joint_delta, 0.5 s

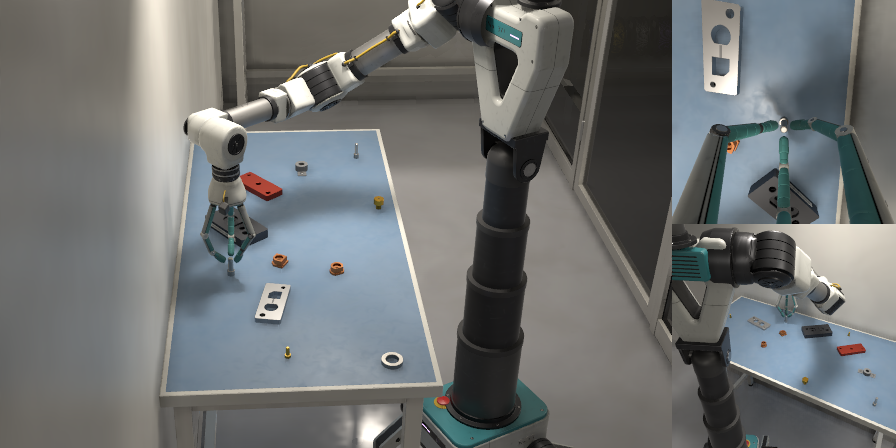R joints 43 33 -40 73 -132 95 -101, 588 -228 901, 0 0 -100, 53 -85 0, 20, tips 0 -17 199, 15 9 199, -14 8 199. Torso joints 526. Base. Camera 1282 1504 2113, -42 -75 -52, -88 48 1

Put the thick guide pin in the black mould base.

R495495495487495483497503t500498500i501500501m498501500 B500500500
